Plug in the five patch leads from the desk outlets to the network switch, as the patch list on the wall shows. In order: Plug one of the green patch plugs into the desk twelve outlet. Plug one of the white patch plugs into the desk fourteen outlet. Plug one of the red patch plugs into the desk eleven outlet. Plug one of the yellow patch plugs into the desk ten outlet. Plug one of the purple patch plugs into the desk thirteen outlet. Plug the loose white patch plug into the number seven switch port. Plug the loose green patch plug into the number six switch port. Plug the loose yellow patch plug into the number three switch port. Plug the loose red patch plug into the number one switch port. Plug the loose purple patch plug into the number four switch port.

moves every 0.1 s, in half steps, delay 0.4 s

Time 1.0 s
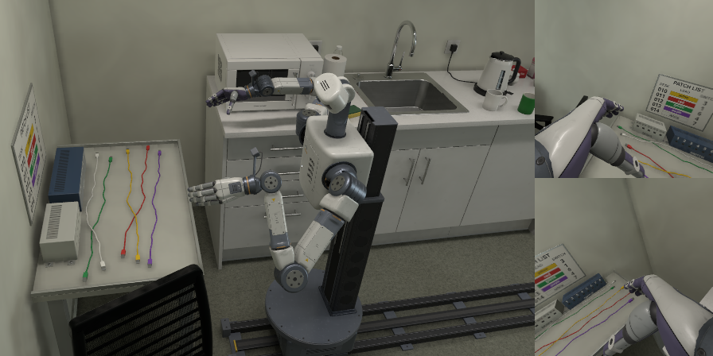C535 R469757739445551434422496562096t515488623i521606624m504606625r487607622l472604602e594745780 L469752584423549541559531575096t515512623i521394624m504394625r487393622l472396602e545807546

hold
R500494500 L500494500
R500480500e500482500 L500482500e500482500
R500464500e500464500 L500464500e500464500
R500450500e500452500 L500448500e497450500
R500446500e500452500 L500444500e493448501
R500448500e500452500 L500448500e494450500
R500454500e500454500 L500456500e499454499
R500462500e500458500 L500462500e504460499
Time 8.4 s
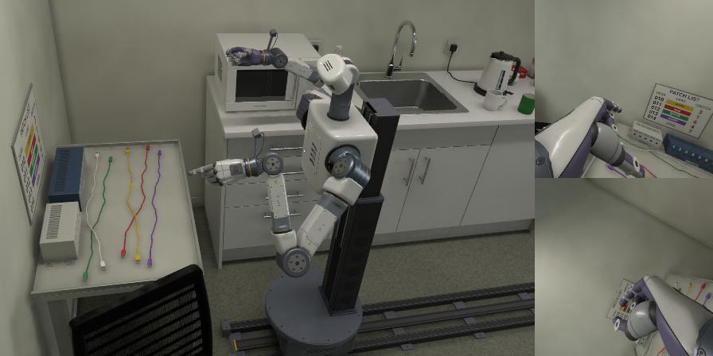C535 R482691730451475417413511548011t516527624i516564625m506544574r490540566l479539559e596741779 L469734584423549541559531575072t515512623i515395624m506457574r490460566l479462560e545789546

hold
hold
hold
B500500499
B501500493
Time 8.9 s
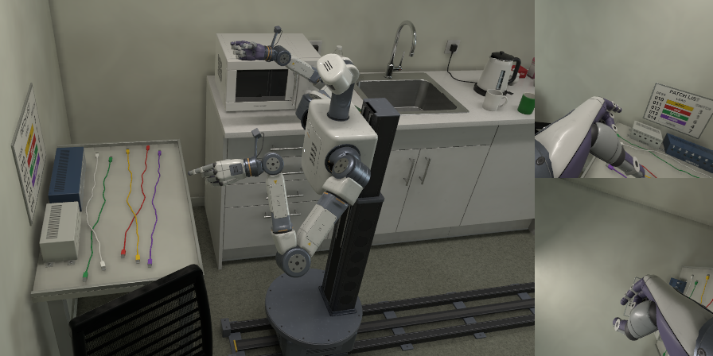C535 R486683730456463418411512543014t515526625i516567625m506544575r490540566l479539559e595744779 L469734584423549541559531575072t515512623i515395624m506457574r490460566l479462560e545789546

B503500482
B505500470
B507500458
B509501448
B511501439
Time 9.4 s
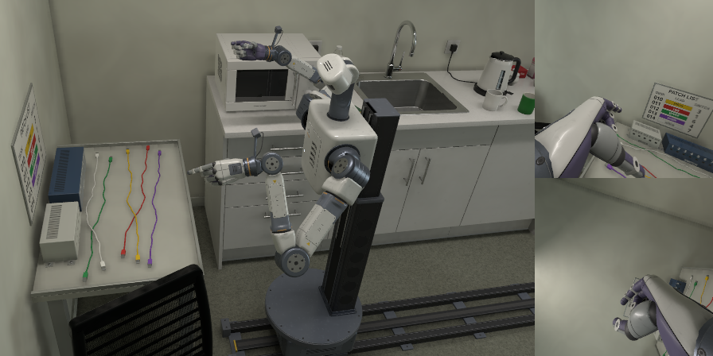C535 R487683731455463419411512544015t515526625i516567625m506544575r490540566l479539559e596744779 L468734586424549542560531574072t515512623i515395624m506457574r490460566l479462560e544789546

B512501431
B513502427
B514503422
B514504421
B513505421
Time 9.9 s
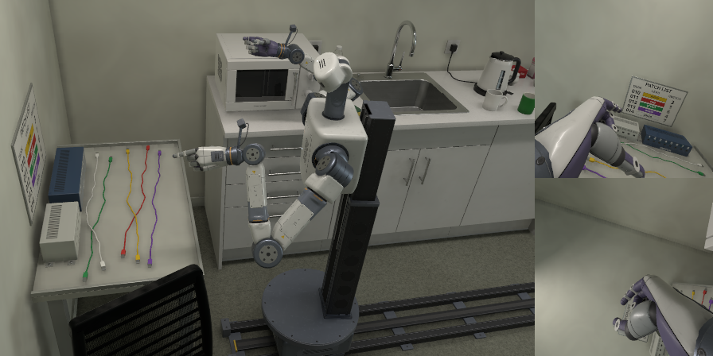C535 R499683748441463429421512560015t515526625i516567625m506544575r490540566l479539559e613744776 L454734608432549555572531562072t515512623i515395624m506457574r490460566l479462560e524789555

L501500499 B512505425
B511505429
B510506434
B508506442
B507505451
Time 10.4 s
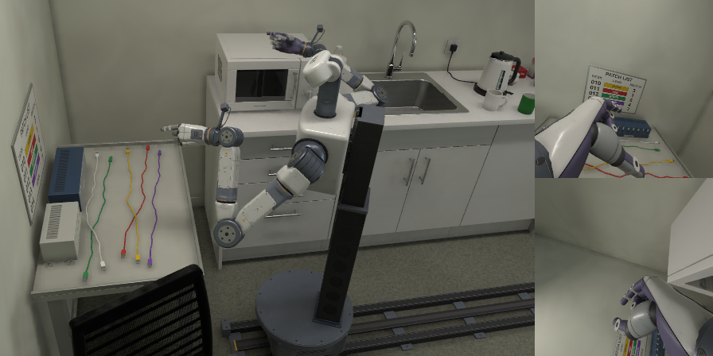C535 R524683767423463448441512580015t515526625i516567625m506544575r490540566l479539559e640744762 L440734647451549572587531539072t515512623i515395624m506457574r490460566l479462560e492789575

B505503463
B503502474
B502502486
hold
hold
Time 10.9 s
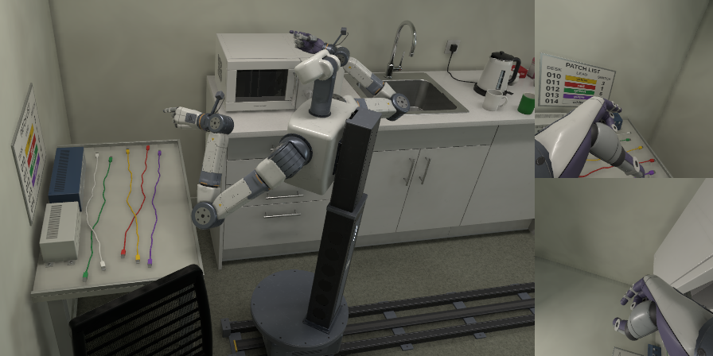C535 R546683775413463466460512591015t515526625i516567625m506544575r490540566l479539559e660744744 L438734676467549581593531519072t515512623i515395624m506457574r490460566l479462560e473789596

R499500499
hold
hold
hold
hold
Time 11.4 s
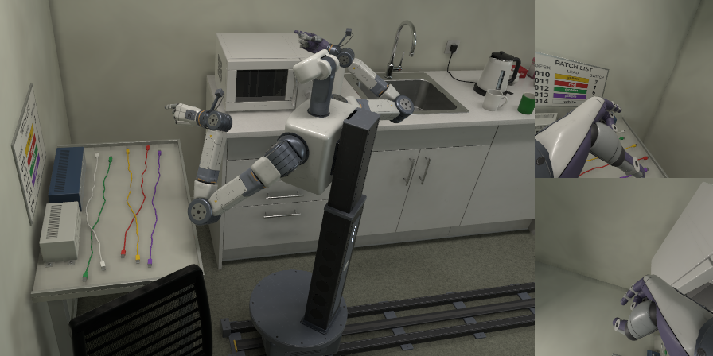C535 R549683776412463470463512592015t515526625i516567625m506544575r490540566l479539559e663744739 L438734680470549582594531516072t515512623i515395624m506457574r490460566l479462560e469789601

hold
hold
hold
hold
hold
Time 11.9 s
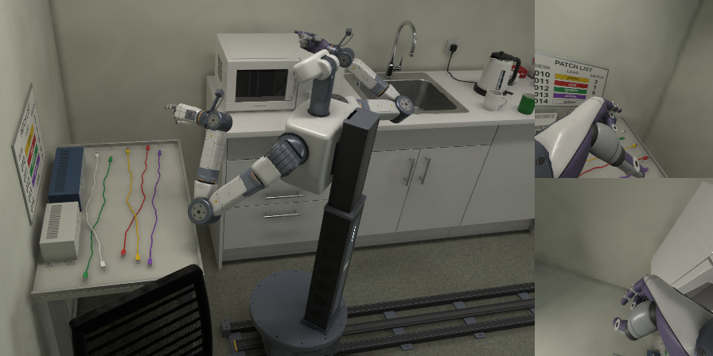C535 R549683776412463470463512592015t515526625i516567625m506544575r490540566l479539559e663744739 L438734680470549582594531516072t515512623i515395624m506457574r490460566l479462560e469789601

L494500497499498501500
L476500490494494503500e500500500
L449500478489488506500e500500500
L419504462483482509500e500500497
L392508444476476510500e500500494
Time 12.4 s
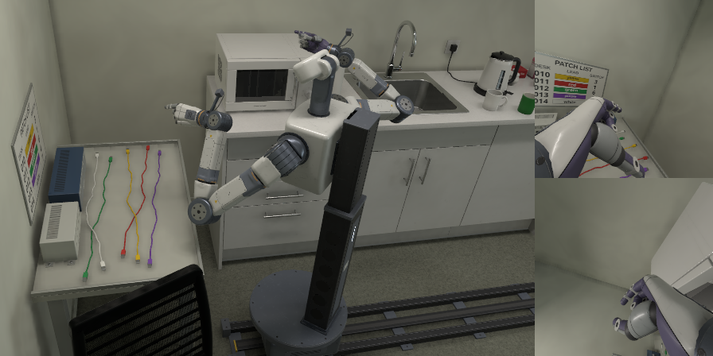C535 R550683776412463470463512592015t515526625i516567625m506544575r490540566l479539559e663744739 L438734680470549582594531516072t515512623i515395624m506457574r490460566l479462560e469789601

L369514422468470510500e500498494
L355522397459466507500e500498494
L348534370451462505500e499498493
L346548346443460498500e499500493
L357564326439462491500e499500493
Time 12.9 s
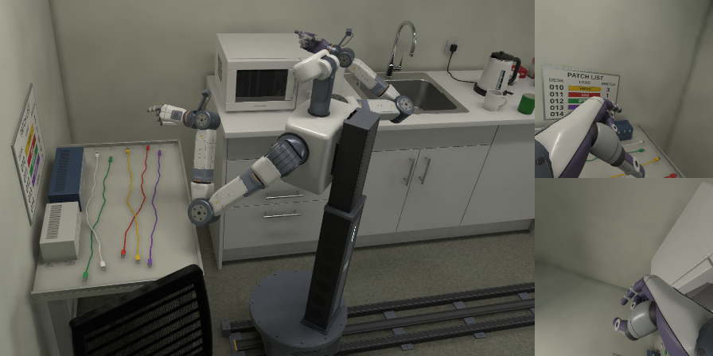C535 R550683776412463470463512592015t515526625i516567625m506544575r490540566l479539559e663744739 L420735671457558569589539523072t515512623i515395624m506457574r490460566l479462560e469789600

L371580306435464481500e500500492
L394596297435468472500e501500490
L419606294435474464500e503500491
L446616301437480458500e503500491
L470618314443486452500e503500491
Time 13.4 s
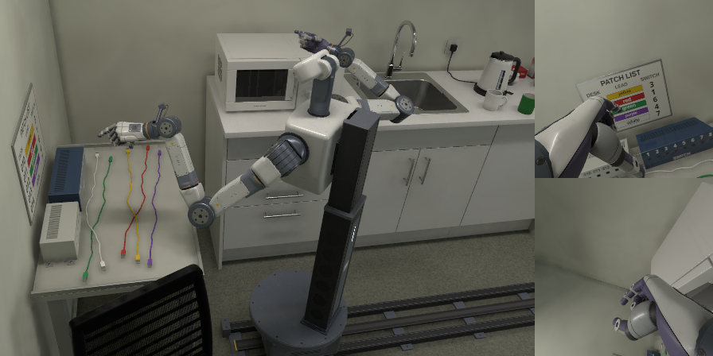C535 R550683776412463470463512592015t515526625i516567625m506544575r490540566l479539559e663744739 L383748633444580521582550528072t515512623i515395624m506457574r490460566l479462560e468788598

L490616333450492451500e501500493
L504608356459498451500e501502493
L515600380464502454500e501502493
L519584404473504459500e503502494
L519566429480504469500e503500497
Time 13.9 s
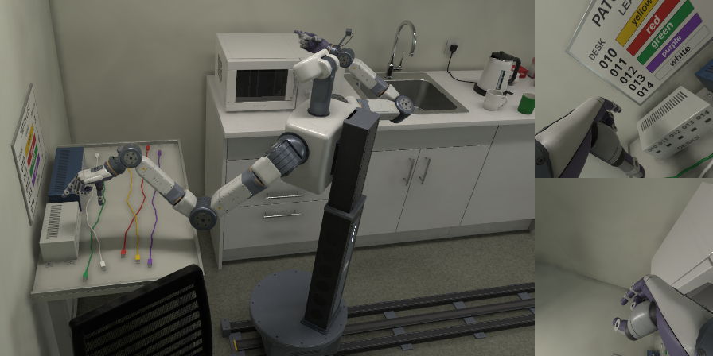C535 R550683776412463470463512592015t515526625i516567625m506544575r490540566l479539559e663744739 L368775582475591468592532521072t515512623i515395624m506457574r490460566l479462560e468788596

L515546453486504477500e501500499
L508526477493502487500e501500499
Le500502500
L501500499
hold
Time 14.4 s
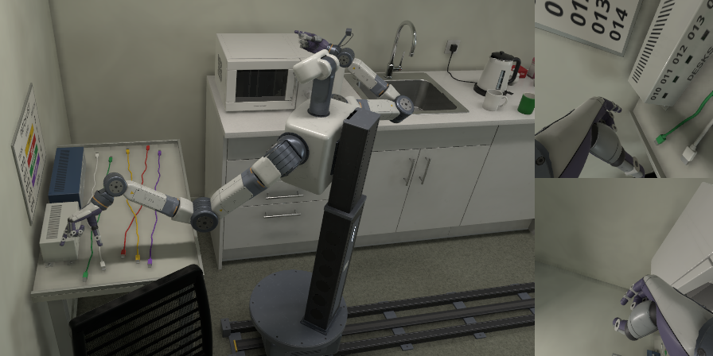C535 R549683776412463470463512592015t515526625i516567625m506544575r490540566l479539559e663744739 L373796556504584446599503514072t515512623i515395624m506457574r490460566l479462560e469788594

hold
hold
hold
hold
hold
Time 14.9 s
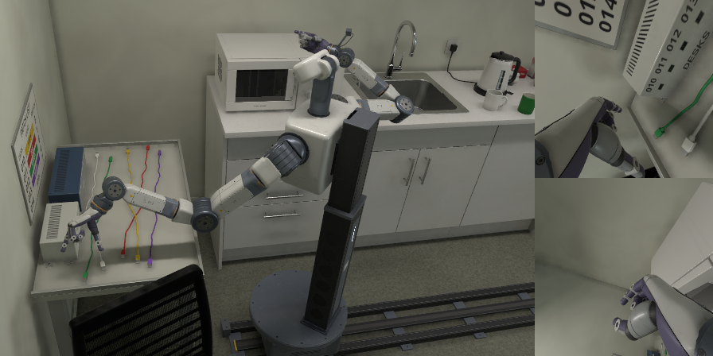C535 R550683776412463470463512592015t515526625i516567625m506544575r490540566l479539559e663744739 L374798554507583445599500513072t515512623i515395624m506457574r490460566l479462560e469788594

hold
hold
hold
hold
hold
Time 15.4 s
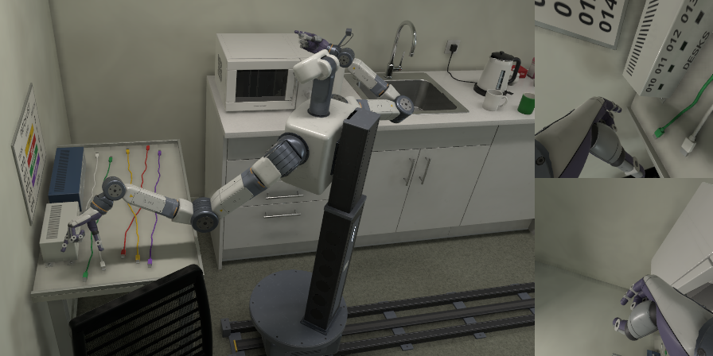C535 R550683776412463470463512592015t515526625i516567625m506544575r490540566l479539559e663744739 L374798554507583445599500513072t515512623i515395624m506457574r490460566l479462560e469788594

hold
hold
hold
hold
hold
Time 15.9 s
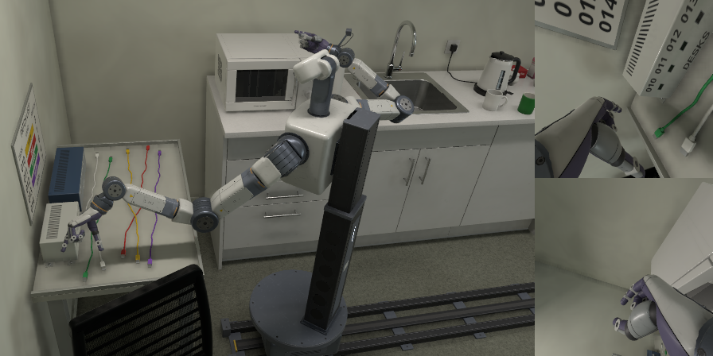C535 R550683776412463470463512592015t515526625i516567625m506544575r490540566l479539559e663744739 L374798554507583445599500513072t515512623i515395624m506457574r490460566l479462560e469788594

hold
hold
hold
hold
hold
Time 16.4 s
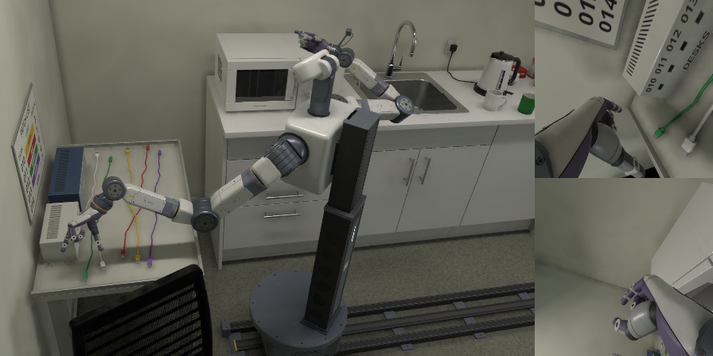C535 R550683776412463470463512592015t515526625i516567625m506544575r490540566l479539559e663744739 L374798554507583445599500513072t515512623i515395624m506457574r490460566l479462560e469788594

hold
hold
hold
hold
hold
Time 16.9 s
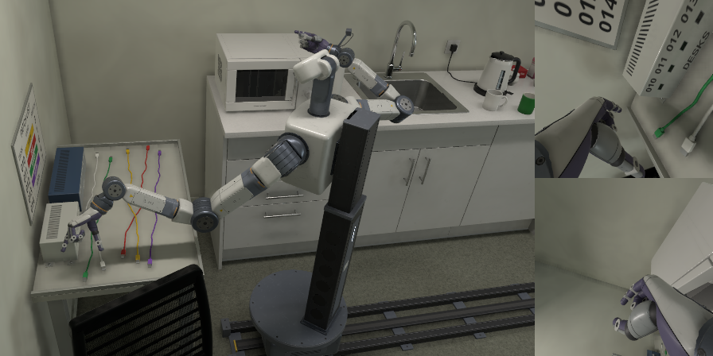C535 R550683776412463470463512592015t515526625i516567625m506544575r490540566l479539559e663744739 L374798554507583445599500513072t515512623i515395624m506457574r490460566l479462560e469788594

hold
hold
hold
hold
hold
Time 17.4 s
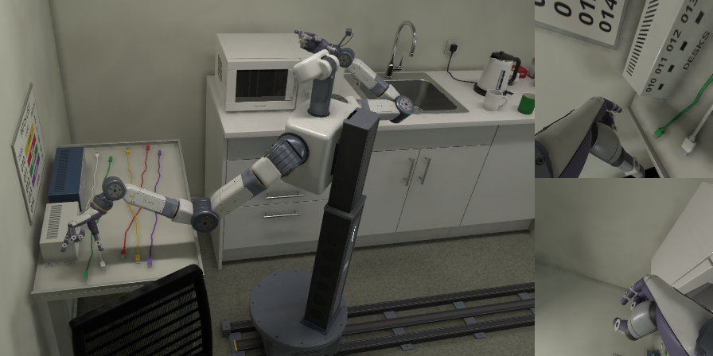C535 R550683776412463470463512592015t515526625i516567625m506544575r490540566l479539559e663744739 L374798554507583445599500513072t515512623i515395624m506457574r490460566l479462560e469788594

hold
hold
hold
hold
hold
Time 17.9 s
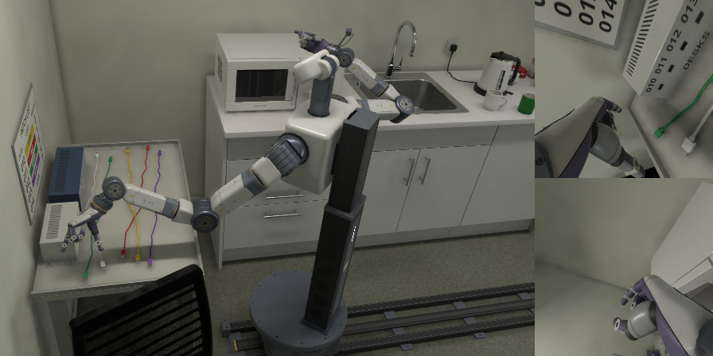C535 R550683776412463470463512592015t515526625i516567625m506544575r490540566l479539559e663744739 L374798554507583445599500513072t515512623i515395624m506457574r490460566l479462560e469788594

hold
L501524493t500497501i500506501
L503550486t500488502i500517502
L503576483t500489501i500517501
L503582486t500487500i500513500
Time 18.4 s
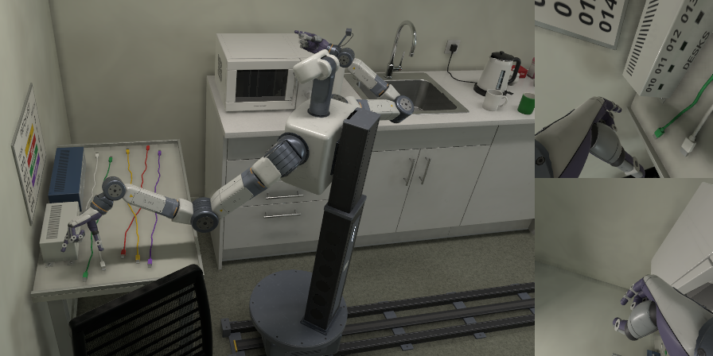C535 R550683776412463470463512592015t515526625i516567625m506544575r490540566l479539559e663744739 L374798554507583445599500513072t515512623i515395624m506457574r490460566l479462560e469788594

L503572491t500491500i500511500
L501552496t500489500i500513500
L499528499t500487500i500513500
Li500512500
Lt500490500i500505500
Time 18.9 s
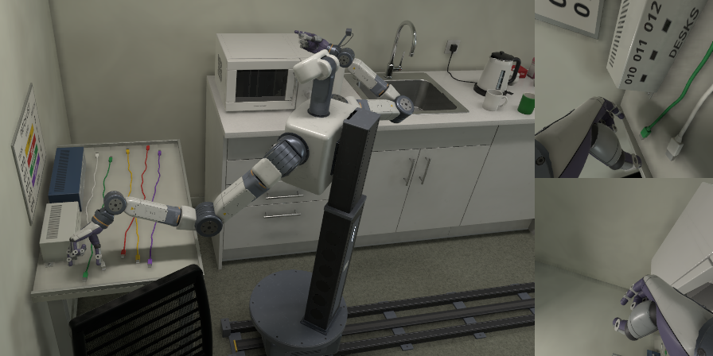C535 R550683776412463470463512592015t515526625i516567625m506544575r490540566l479539559e663744739 L374813551507583445599500513048t515498624i515414625m506457574r490460566l479462560e472792593

Lt500491500i500505500
Lt500490500
Lt500495499i500509498r500500499l500499499
Lt502478493i504526491m500500497r500500497l501500498
L500502500t501492498i501508498m500500499r500500499l500500499
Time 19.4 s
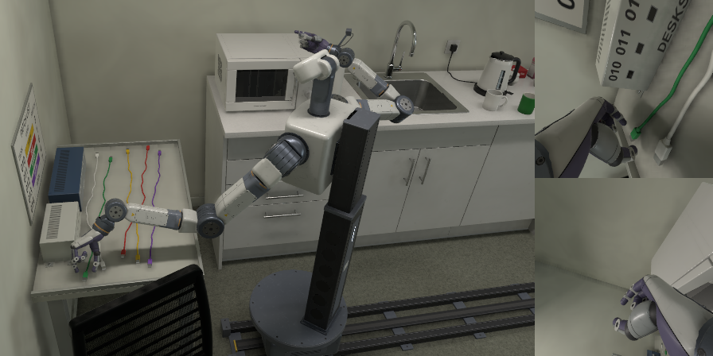C535 R550683776412463470463512592015t515526625i516567625m506544575r490540566l479539559e663744739 L374818551507583445599500513025t515483625i515429625m506457574r490460566l479462560e474793593

L501508501499502499500t501479494i502515495m500500498r500500498l500500498
L501512501t499510503i497484505m500500502r500500502l500500501
L500512500t499511503
L500512500i498485504r500500502
L500512500
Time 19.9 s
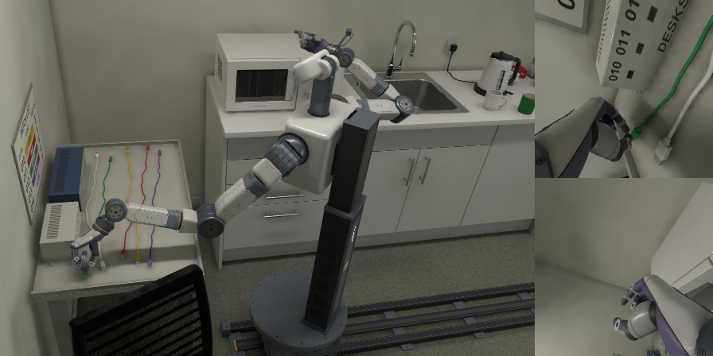C535 R550683776412463470463512592015t515526625i516567625m506544575r490540566l479539559e663744739 L374818551507583445599500513000t516464621i518449620m506457572r490460564l479461559e474793593

L500512500
L500512500
L501512501
L501512501
L500500500
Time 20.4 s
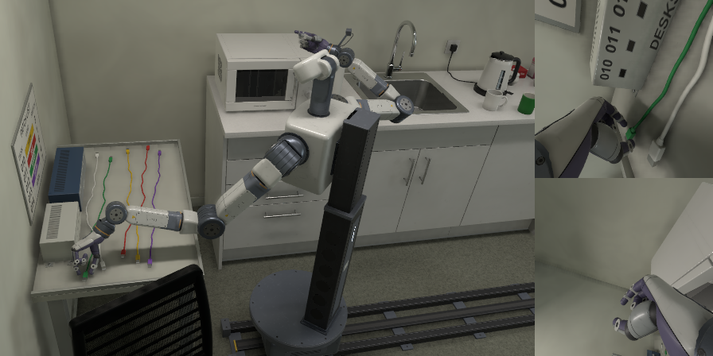C535 R550683776412463470463512592015t515526625i516567625m506544575r490540566l479539559e663744739 L374821551507583444599500512014t515474624i515433625m506457574r490460566l479461560e475794592

hold
hold
hold
hold
hold
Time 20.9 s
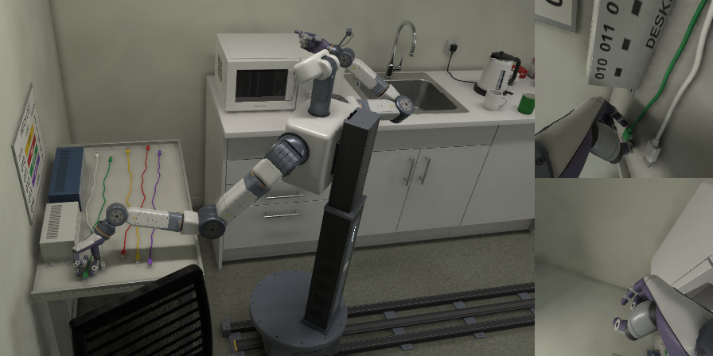C535 R550683776412463470463512592015t515526625i516567625m506544575r490540566l479539559e663744739 L375823551507583444599500512015t515474624i515432625m506457574r490460566l479461560e475794593

Lt500498500i500502500
Lt500496500i500505500
L500498500
Lt500496500i500505500
Lt500497500i501505500
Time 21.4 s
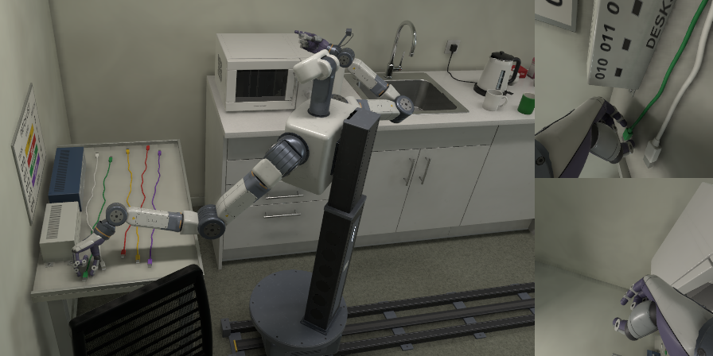C535 R550683776412463470463512592015t515526625i516567625m506544575r490540566l479539559e663744739 L374823551507583444599500512015t515474624i515432625m506457574r490460566l479461560e475794592

Lt500497500i501505500
Lt500497500i501505500
Lt500497500i500505500
Lt500496499i500506498
Lt501487496i502514494m500500497r500500497l500499498
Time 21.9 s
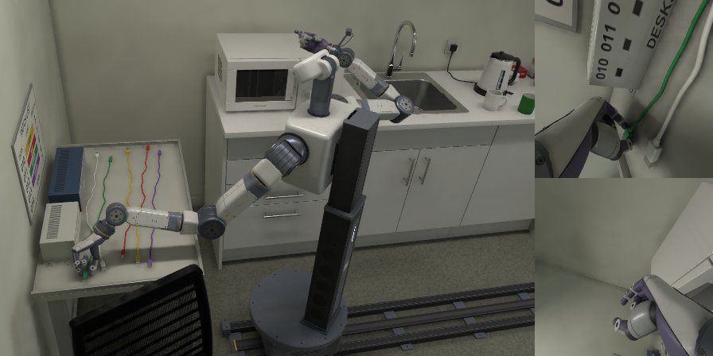C535 R550683776412463470463512592015t515526625i516567625m506544575r490540566l479539559e663744739 L374823551507583444599500512006t515469624i516439626m506457574r490460566l479461560e475794592

Lt502478492i504521490l501500497
Lt502477491i504521490m500500497r500500497l501500497
Lt502476491i504522491m500500497r500500497l501499497
Lm500500497r500500497l501499497
Lt503477491i504522490m500500497r500500497
